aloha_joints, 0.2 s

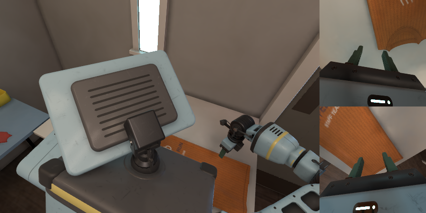R joints 127 49 -108 109 -85 78 -3, 481 -244 154, 0 1 -100, 88 -48 0, 55. L joints 119 31 -100 81 95 -82 -69, 578 183 148, 0 0 -100, -88 48 0, 56. Torso joints 425. Base. Camera -76 -96 887, 67 26 -70, 41 -91 5
[2.071, 0.538, -1.747, 1.417, 1.657, -1.440, -1.208, 0.51, 2.215, 0.857, -1.893, 1.899, -1.489, 1.368, -0.058, 0.50, 0.425, 0.000, 0.000, 0.000]

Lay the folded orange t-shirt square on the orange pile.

[2.072, 0.477, -1.752, 1.419, 1.662, -1.433, -1.285, 0.51, 2.220, 0.844, -1.898, 1.993, -1.506, 1.357, 0.180, 0.53, 0.425, 0.000, 0.000, 0.000]
